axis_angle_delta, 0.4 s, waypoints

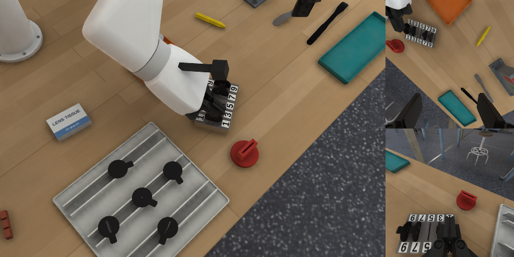R 496 -89 77, 60 48 -64, 62 -78 0, 1. L 445 129 219, 1 -4 -100, -84 54 -3, 89. Camera 712 -358 668, -30 31 -90, 60 79 7

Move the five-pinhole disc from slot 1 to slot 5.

right position: -0.3 0.5 4.7; rotation: 0.56 -0.81 -0.18 0.1; gripper: 0.0
left position: 0.0 0.0 0.0
